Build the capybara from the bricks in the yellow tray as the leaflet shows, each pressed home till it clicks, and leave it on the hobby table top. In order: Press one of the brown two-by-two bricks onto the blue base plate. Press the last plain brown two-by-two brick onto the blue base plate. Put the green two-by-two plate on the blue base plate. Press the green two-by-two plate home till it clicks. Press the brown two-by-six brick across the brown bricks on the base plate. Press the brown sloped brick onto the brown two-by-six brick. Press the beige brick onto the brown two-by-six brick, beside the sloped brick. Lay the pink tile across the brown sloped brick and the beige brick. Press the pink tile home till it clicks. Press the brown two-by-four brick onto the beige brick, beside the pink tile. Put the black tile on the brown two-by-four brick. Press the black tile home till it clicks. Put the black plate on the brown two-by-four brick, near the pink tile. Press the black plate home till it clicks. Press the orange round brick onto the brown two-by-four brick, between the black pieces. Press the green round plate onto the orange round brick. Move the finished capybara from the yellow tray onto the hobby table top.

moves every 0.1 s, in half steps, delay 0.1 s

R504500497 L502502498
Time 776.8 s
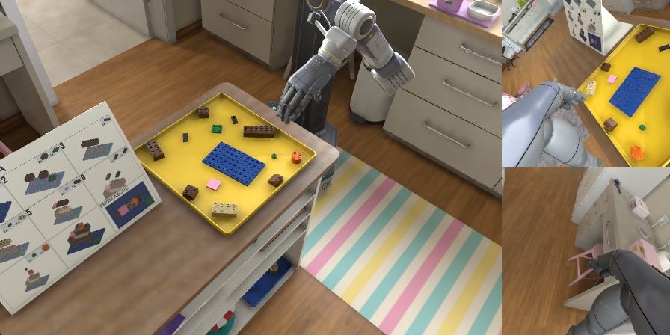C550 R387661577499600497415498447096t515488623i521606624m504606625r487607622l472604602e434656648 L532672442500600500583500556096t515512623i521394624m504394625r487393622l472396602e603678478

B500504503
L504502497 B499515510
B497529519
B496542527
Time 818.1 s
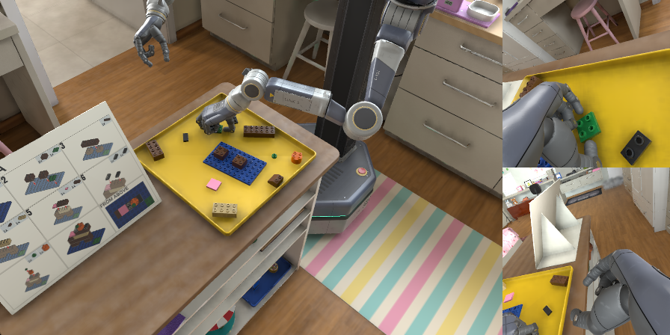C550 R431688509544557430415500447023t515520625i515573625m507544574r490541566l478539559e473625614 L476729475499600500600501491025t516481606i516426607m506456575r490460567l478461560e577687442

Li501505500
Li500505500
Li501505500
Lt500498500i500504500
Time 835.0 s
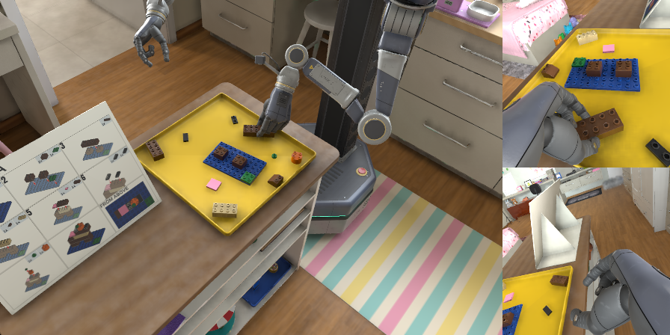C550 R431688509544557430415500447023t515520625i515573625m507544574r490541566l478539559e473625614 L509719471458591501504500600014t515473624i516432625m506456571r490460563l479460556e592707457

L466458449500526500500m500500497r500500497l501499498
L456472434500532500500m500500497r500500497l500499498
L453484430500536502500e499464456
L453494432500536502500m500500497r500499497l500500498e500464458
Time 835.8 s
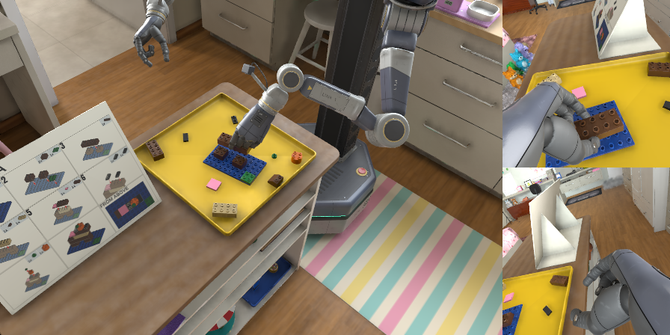C550 R431688509544557430415500447023t515520625i515573625m507544574r490541566l478539559e473625614 L489712446463591521549500587014t515473624i516432625m507456564r490459557l478458552e596696442

L491510483
hold
Lr500498499
hold
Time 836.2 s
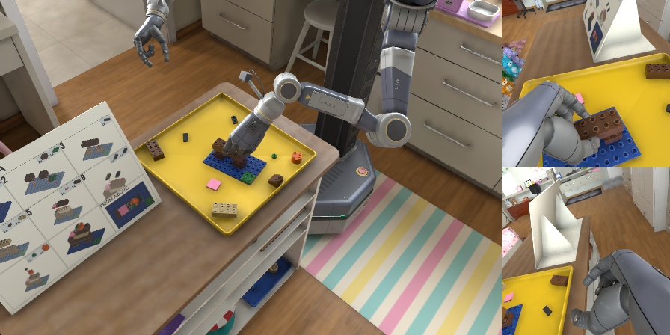C550 R431688509544557430415500447023t515520625i515573625m507544574r490541566l478539559e473625614 L488713444464591522552500585014t515473624i516432625m507455563r490458556l478458551e596695442

L504506499498500500500
L506512501
L506516501498498498500
L504512501
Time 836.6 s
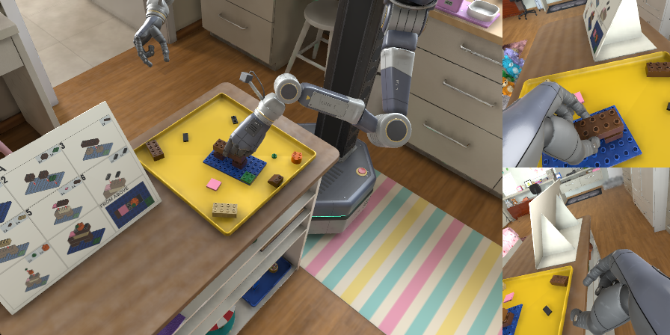C550 R431688509544557430415500447023t515520625i515573625m507544574r490541566l478539559e473625614 L488715444464591521552501586014t515473624i516432625m507455562r490457556l478458551e597696442

L502510500
L504512499
L504514499
L504516499
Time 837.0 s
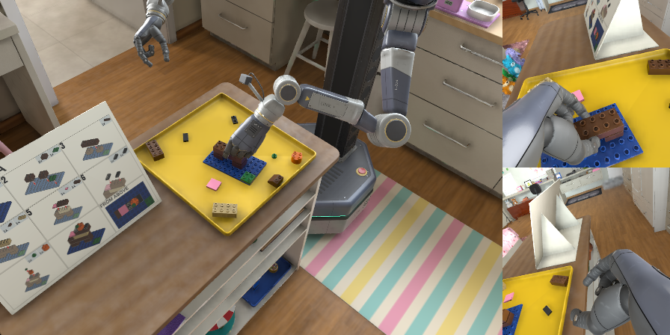C550 R431688509544557430415500447023t515520625i515573625m507544574r490541566l478539559e473625614 L488716444464591520551502586014t516473624i516432625m507455562r490457556l478458551e597697443

L504516499
hold
hold
L502522500t502471489i504529489m500500501
L502530500t503465485i505535484e486496500
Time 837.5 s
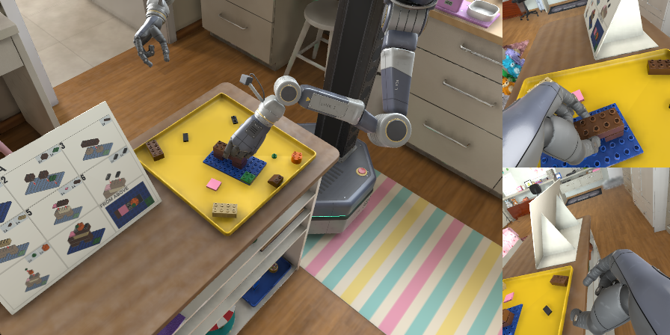C550 R431688509544557430415500447023t515520625i515573625m507544574r490541566l478539559e473625614 L488716444463591520551502586014t516473624i516432625m507455562r490457556l478458551e597697443

L504534501t503464484e488498500
L502536500
L502534500m500500499
hold
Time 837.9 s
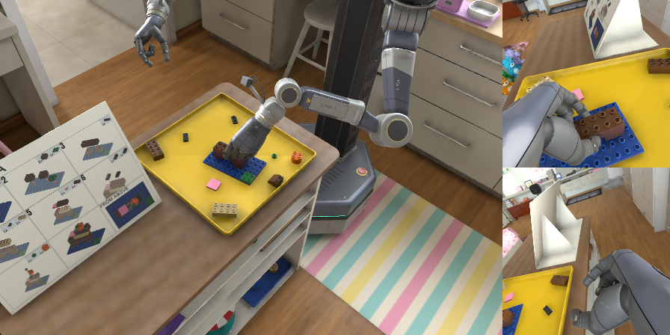C550 R432688509544557430415500447023t515520625i515573625m507544574r490541566l478539559e472625614 L488718444462591520551503586013t517472624i517433625m507455563r490457556l478458551e598697444

hold
L502514502
L502502502t501472490i502527490
L502500502t500490498i500510498
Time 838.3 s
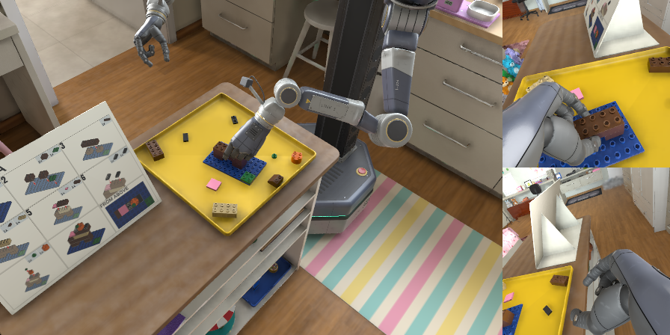C550 R431688509544557430415500447023t515520625i515573625m507544574r490541566l478539559e472625614 L488718444464591520551502586014t516473624i515433625m507455562r490457556l478458551e597697443

Lt501501500i501499500
Lt502502500i502498500
Lt502503500i502497500
Lt501503499i501497500
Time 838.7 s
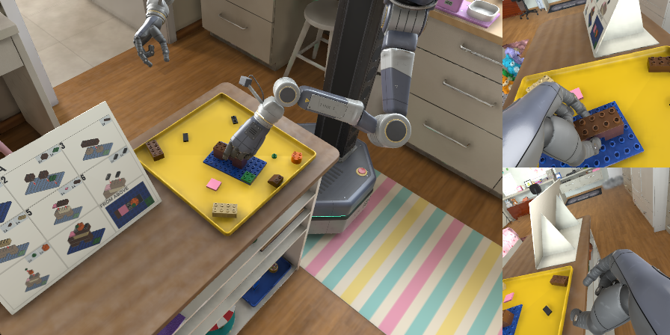C550 R431688509544557430415500447023t515520625i515573625m507544574r490541566l478539559e473625614 L488718444464591520551501586018t517475624i517430625m507455562r490457556l478458551e597697443

hold
Lt499504500m500501503r500502502l500501502
L504498497i499500500m500501506r500501504
L511476494500502502500t498502501m500500507r500502507l501502506
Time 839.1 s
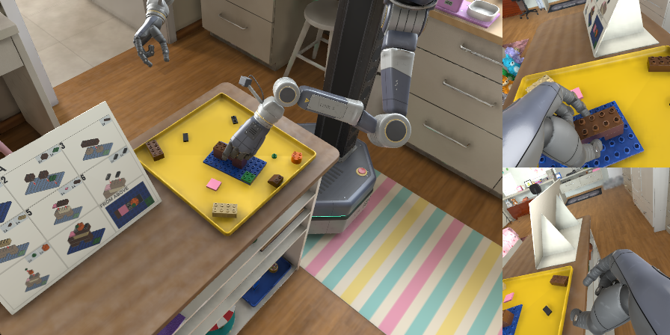C550 R431688509544557430415500447023t515520625i515573625m507544574r490541566l478539559e473625614 L488718444464591520551501586023t517479624i517428625m507456565r490458558l478459553e597697443

L522456487503502504500i499499500m500500506l500501503
L548468470505506505500i499499500m500500506r500500504e533492489
L574492454507508509500r500500502l501501503e569506504
L585506449508508511500r500500502e584516520
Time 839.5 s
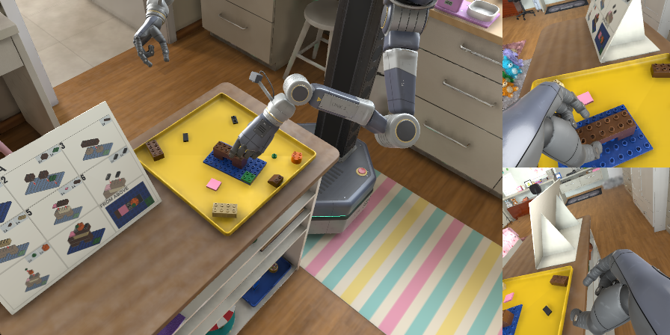C550 R431688509544557430415500447023t515520625i515573625m507544574r490541566l478539559e473625614 L498711438461589524554501584024t515480624i515427625m507456573r490459564l478460556e608697443

L583510449508510511500e577516527
L580516452507510509500r500501501l500500501e567512528
L574520454507508509500r500501501l500500501e557508528
L561522462507508507500
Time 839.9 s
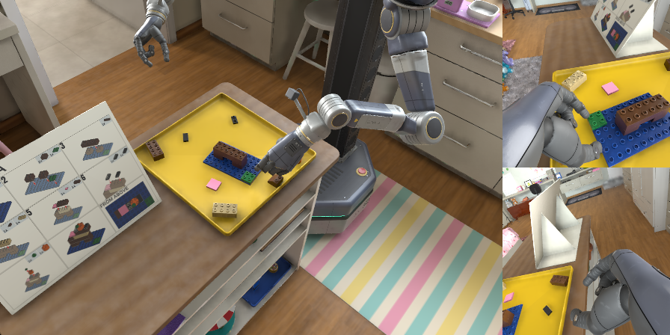C550 R431688509544557430415500447023t515520625i515573625m507544574r490541566l478539559e473625614 L513713429456585531559501581024t515480624i515427625m507456574r490459565l479461559e623701450

L546522473505506505500
L526516486
hold
hold
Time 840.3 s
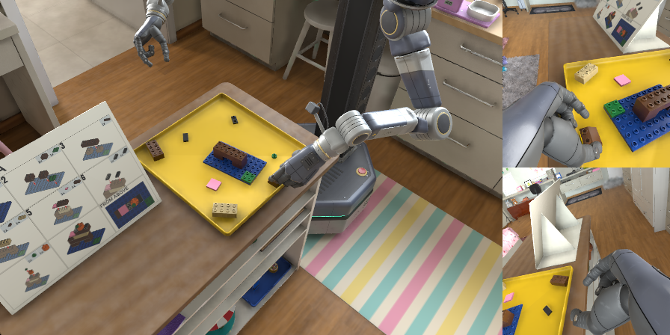C550 R431688509544557430415500447023t515520625i515573625m507544574r490541566l478539559e473625614 L521716424454582535561501579024t515480624i515427625m507456574r490460566l479461560e631702456

hold
hold
L504522499502500500500
L504540497
L504538497
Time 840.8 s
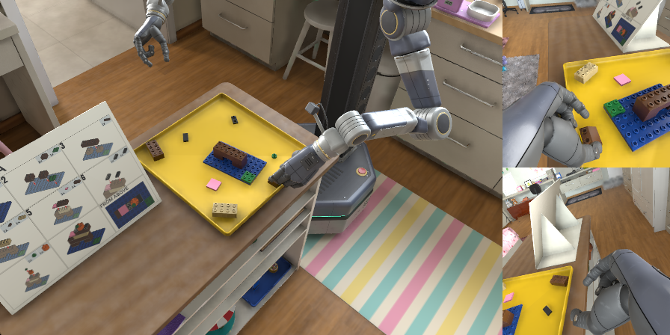C550 R431688509544557430415500447023t515520625i515573625m507544574r490541566l478539559e473625614 L520719424455582535561500579024t515480624i515427625m507456574r490460566l479461560e630703457

L504526499
hold
hold
L502502500500502500500
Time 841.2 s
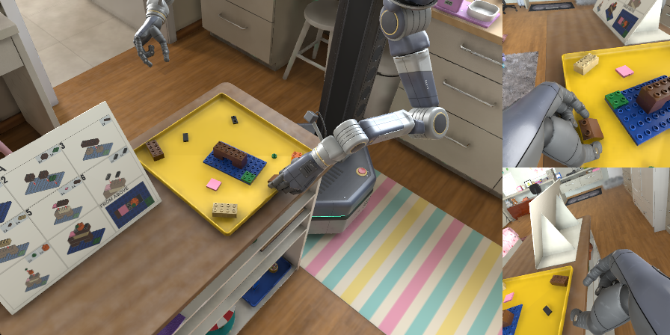C550 R431688509544557430415500447023t515520625i515573625m507544574r490541566l478539559e473625614 L521723424455582535561500579024t515480624i515427625m507456574r490460566l479461560e630705459

Lt500495500i500504500
hold
Lt500495500
L504502499t500496500i500503500
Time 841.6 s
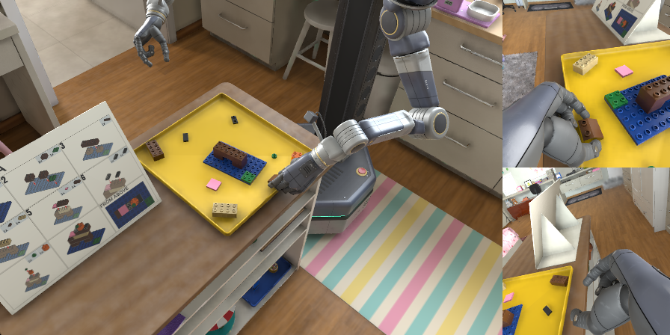C550 R431688509544557430415500447023t515520625i515573625m507544574r490541566l478539559e473625614 L520723424455582536562500578019t515477624i515430625m507456574r490460566l479461560e630704459

Lt500496500i500503500
Li500502500
Lt501490498i501509498m500500498r500500498l500499498
Lt501483495i502517495m500500497r500500497
L502486500t501482494i502519494m500500497l501500497
L500458500t501481494i502520494m500500497r500500497l501500498e493480467
